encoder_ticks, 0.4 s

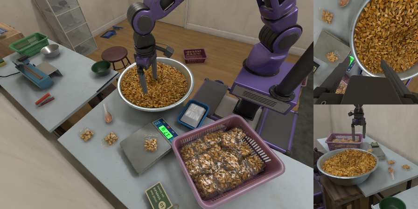R joints -43 32 12 86 -7 63 46, 359 426 939, 0 0 -100, 19 -98 0, 80. Torso joints 45. Camera 55 752 1356, 41 -47 -78, -81 -58 -7
1559,2411,2186,3031,1966,2759,2567,80,45

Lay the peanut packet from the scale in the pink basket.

1465,2504,2202,2980,1935,2721,2603,80,45
